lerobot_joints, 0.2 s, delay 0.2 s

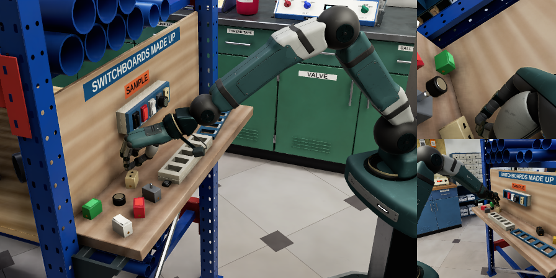R joints 12 28 99 -11 -17, 736 -140 916, 42 -27 -87, 90 5 42, 0, tips 12 39 120, 18 46 123, 6 45 62. Torso joints 470. Base. Camera 910 936 1551, -30 -83 -47, -94 34 -1
{"j1.pos": 12.0, "j2.pos": 27.8, "j3.pos": 99.3, "j4.pos": -11.1, "j5.pos": -17.3, "grip.pos": 0, "thumb_x.pos": 11.7, "thumb_y.pos": 38.8, "thumb_z.pos": 120.3, "index_x.pos": 17.6, "index_y.pos": 46.4, "index_z.pos": 122.9, "middle_x.pos": 6.5, "middle_y.pos": 44.5, "middle_z.pos": 62.5, "t1.pos": 469.8, "forward.pos": 0.0, "left.pos": 0.0, "turn_left.pos": 0.0}

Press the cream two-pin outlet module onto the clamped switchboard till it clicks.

{"j1.pos": 12.3, "j2.pos": 27.0, "j3.pos": 102.2, "j4.pos": -17.5, "j5.pos": -15.0, "grip.pos": 0, "thumb_x.pos": 14.5, "thumb_y.pos": 39.5, "thumb_z.pos": 119.9, "index_x.pos": 19.7, "index_y.pos": 44.6, "index_z.pos": 122.5, "middle_x.pos": 6.5, "middle_y.pos": 44.5, "middle_z.pos": 65.8, "t1.pos": 469.8, "forward.pos": 0.0, "left.pos": 0.0, "turn_left.pos": 0.0}
